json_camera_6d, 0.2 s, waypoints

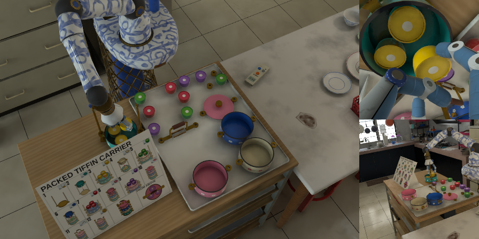R -239 24 1565, 19 43 88, 81 -58 10, 48, tips 0 29 102, 30 15 147, -30 16 147. Base. Camera 1419, -1 -55 -84
{"arm": {"position": [-0.239, 0.024, 1.565], "rotation": [-0.554, -0.695, 0.457, 0.810, -0.577, 0.105], "gripper": 0.048, "thumb": [0.000, 0.029, 0.102], "index": [0.030, 0.015, 0.147], "middle": [-0.030, 0.016, 0.147]}, "base": [0.000, 0.000, 0.000]}

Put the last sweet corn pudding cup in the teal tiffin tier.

{"arm": {"position": [-0.234, 0.039, 1.585], "rotation": [-0.550, -0.697, 0.460, 0.813, -0.572, 0.106], "gripper": 0.034, "thumb": [0.000, 0.029, 0.102], "index": [0.013, 0.012, 0.142], "middle": [-0.012, 0.015, 0.142]}, "base": [0.000, 0.000, 0.000]}
